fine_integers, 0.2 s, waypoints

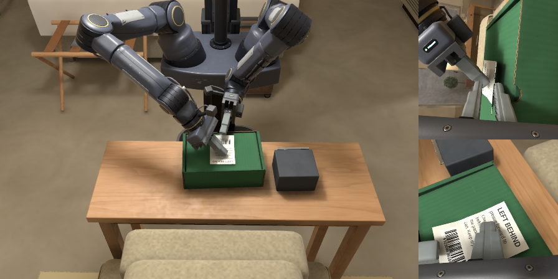R 549 7 98, 21 64 -74, 95 -31 1, 0. L 475 8 106, 95 -23 -23, -24 -1 -97, 16. Base. Camera 1316 -9 958, -69 -2 -72, -2 100 -1
54873,678,9837,-20952,-15317,-8144,0,47453,835,10556,-13022,15407,-12803,1612,0,0,0

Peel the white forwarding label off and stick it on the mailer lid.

54828,651,9382,-20974,-15295,-8090,38,45311,1448,11043,-13019,15365,-12816,1612,33,-27,0
